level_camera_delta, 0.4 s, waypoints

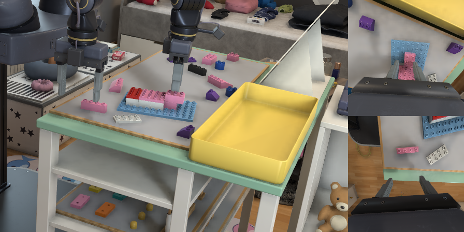R -164 469 1263, 0 100 0, 97 0 -23, 74. L 63 467 1406, 0 100 0, -11 0 -99, 38. Base. Camera 545, 4 37 93, 99 -12 0

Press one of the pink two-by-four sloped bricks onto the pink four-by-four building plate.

R500500500 L506500650500504500536 B500500500
